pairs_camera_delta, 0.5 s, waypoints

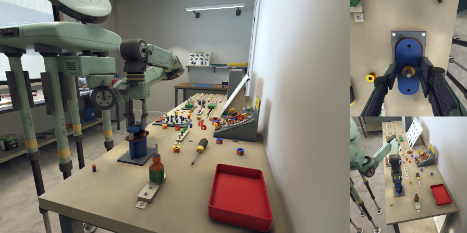R -135 23 681, -2 96 26, -95 -10 30, 40. Base. Camera 331, 1 -96 -26

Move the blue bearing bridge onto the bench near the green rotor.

position x=-2 y=-45 z=-29 rotation rx=-0.1 ry=+0.0 rz=-0.1 grip=-6 | base forward=+0 left=+0 turn_left=+0.0
